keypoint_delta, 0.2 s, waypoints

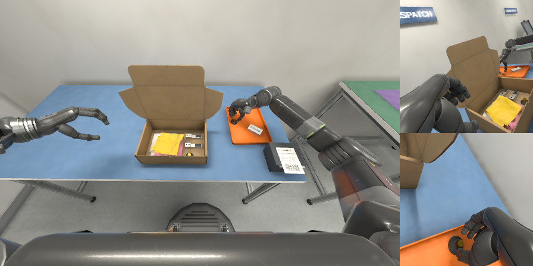R 194 535 500, 0 100 0, -66 0 75, 26, tips 15 26 125, 21 67 126, 4 67 125, -12 67 122, -28 70 109. L -341 360 280, 57 81 16, -47 48 -74, 44, tips 15 -17 124, 21 -76 125, 4 -76 125, -13 -76 122, -28 -78 110. Base. Head 0 52. Camera 1381, 0 81 59, 100 0 0

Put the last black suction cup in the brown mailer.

R500515499497499504504499498t500500500i500500500m500500500r500500500l500500500 L500500500502498504498502497t500500500r501499499l500500500 B500500500
